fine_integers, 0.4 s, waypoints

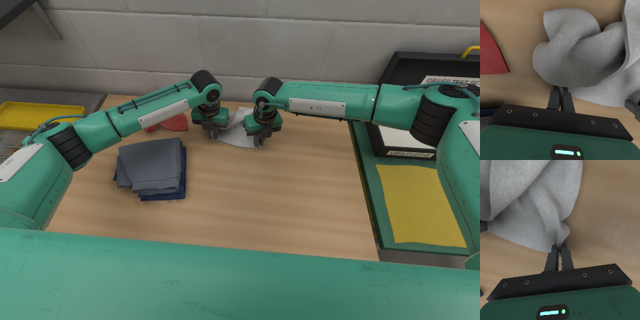R 601 -16 816, -2 7 -100, 34 -94 -7, 7. L 620 143 815, 0 0 -100, -9 -100 0, 4. Base. Head 5 57. Camera 125 6 1439, 54 5 -84, 9 -100 0
60050,-1636,81592,-30238,-5363,150,722,61998,14342,81537,-31360,1372,-52,449,0,0,0,864,9956

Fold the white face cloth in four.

59989,-1566,81693,-30198,-5383,173,747,61914,14253,81731,-31359,1134,-22,0,22,13,4,855,9954
